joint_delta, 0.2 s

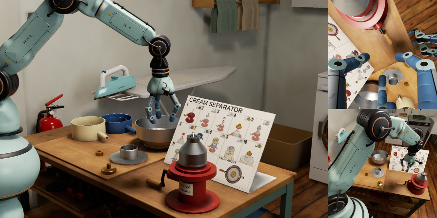R joints 45 32 88 5 56 -167, 393 -390 265, 2 -1 -100, -48 88 -2, 59, tips 0 -37 147, 32 18 147, -32 19 147. Torso joints 312. Base. Camera -715 -1511 721, 68 68 -26, 71 -71 0

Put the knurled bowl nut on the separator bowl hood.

R457473581499449489500t500500500i500500500m500500500
